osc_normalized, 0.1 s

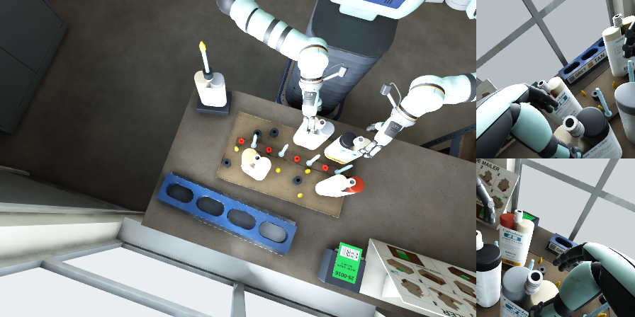R 546 -63 237, 3 41 -91, 100 -7 0, 65, tips 13 0 104, 18 78 106, 3 79 105. L 565 99 242, -1 -21 -98, -100 7 0, 66, tips 13 0 104, 18 -78 106, 4 -79 105. Base. Camera 903 -195 1061, -20 -7 -98, -31 95 0

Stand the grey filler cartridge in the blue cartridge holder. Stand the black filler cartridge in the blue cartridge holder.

[0.003, 0.019, -0.059, -0.014, -0.004, 0.014, -0.62, 0.000, 0.000, 0.000, 0.000, 0.000, 0.000, 0.000, 0.000, 0.000, -0.002, -0.012, -0.062, 0.000, 0.000, 0.000, -0.63, 0.000, 0.000, 0.000, 0.000, 0.000, 0.000, 0.000, 0.000, 0.000, 0.000, 0.000, 0.000]
